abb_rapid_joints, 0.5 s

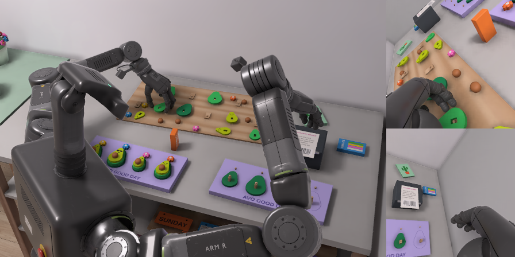R joints 122 40 -68 97 -100 103 -126, 519 -176 328, 0 0 -100, 100 0 0, 96, tips 15 -12 123, 21 106 124, 4 106 125, -13 107 122, -28 104 102. L joints 76 72 -63 75 114 -73 -61, 517 449 24, 0 0 -100, -53 85 0, 46, tips 15 -16 124, 24 -77 126, 6 -77 125, -10 -40 66, -21 -39 59. Torso joints 180. Base. Camera -122 -769 1034, 42 65 -63, 83 -56 -3
T_ROB_R: MoveAbsJ [121.8,39.8,-68.5,96.8,-100.1,103.0,-126.4], vmax, fine, tool0;
T_ROB_R: g_MoveTo 96.0;
T_ROB_R: Set_thumb [14.9,-12.0,123.1];
T_ROB_R: Set_index [21.1,105.6,124.2];
T_ROB_R: Set_middle [3.9,106.3,125.3];
T_ROB_R: Set_ring [-12.5,106.7,121.6];
T_ROB_R: Set_little [-28.2,104.4,102.2];
T_ROB_L: MoveAbsJ [76.2,71.9,-63.4,74.6,113.7,-72.7,-61.3], vmax, fine, tool0;
T_ROB_L: g_MoveTo 45.8;
T_ROB_L: Set_thumb [14.6,-16.3,124.2];
T_ROB_L: Set_index [24.0,-77.2,125.6];
T_ROB_L: Set_middle [6.3,-76.9,125.5];
T_ROB_L: Set_ring [-9.7,-40.3,65.7];
T_ROB_L: Set_little [-21.1,-39.0,59.4];
Set_torso [180.4];
Set_base [0.0,0.0,0.0];

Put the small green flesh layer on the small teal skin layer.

T_ROB_L: MoveAbsJ [76.2,72.0,-63.4,74.7,113.7,-72.7,-61.2], vmax, fine, tool0;
T_ROB_L: g_MoveTo 33.0;
T_ROB_L: Set_thumb [14.6,-21.3,124.2];
T_ROB_L: Set_index [24.0,-69.8,125.6];
T_ROB_L: Set_middle [6.3,-70.4,125.5];
T_ROB_L: Set_ring [-9.7,-40.4,65.8];
T_ROB_L: Set_little [-20.9,-39.0,59.4];
